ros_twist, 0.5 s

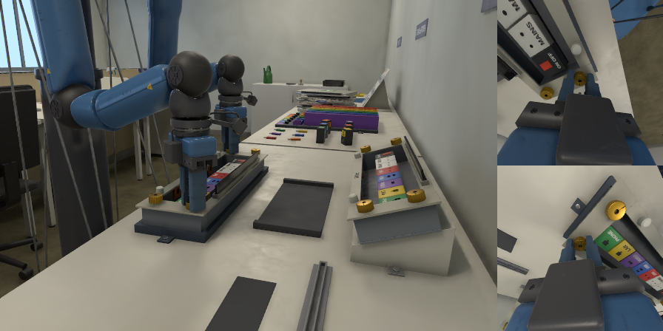R 424 -274 868, 0 0 -100, -82 57 0, 24. L 312 138 868, 0 0 -100, -84 54 0, 24. Base. Camera 751 -839 1118, -35 90 -27, 93 37 2

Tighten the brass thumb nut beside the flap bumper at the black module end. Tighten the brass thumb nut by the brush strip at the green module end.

right_twist: {linear: {x: 0.001, y: 0.001, z: -0.002}, angular: {x: 0.00, y: 0.00, z: -0.21}}
right_gripper: {position: 0.016}
left_twist: {linear: {x: 0.000, y: 0.000, z: 0.000}, angular: {x: 0.00, y: 0.00, z: -0.56}}
left_gripper: {position: 0.016}
cmd_vel: {linear: {x: 0.000, y: 0.000}, angular: {z: 0.000}}
